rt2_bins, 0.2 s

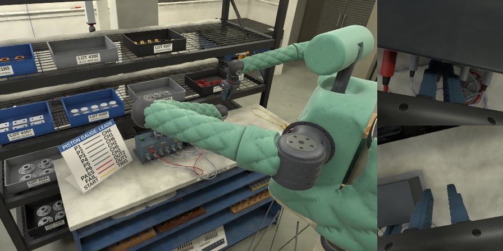R 655 -413 212, 24 -9 -97, -37 -93 -1, 23. L 626 -209 46, 30 -12 -94, -38 -93 0, 11. Camera -20 901 957, 49 -68 -55, -80 -60 3

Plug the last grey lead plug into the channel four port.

0 128 128 128 128 128 128 203 125 129 128 128 128 128 255
